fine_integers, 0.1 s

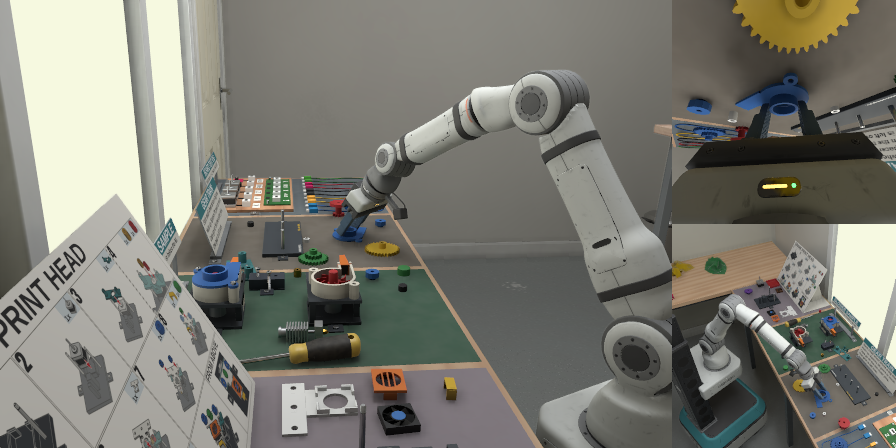R 220 -671 825, 21 -54 -82, 93 37 -1, 39. Camera 813 446 1244, -43 -85 -31, -90 44 1
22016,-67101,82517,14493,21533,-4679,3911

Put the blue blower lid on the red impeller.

22016,-67116,84369,14560,21503,-4638,3347
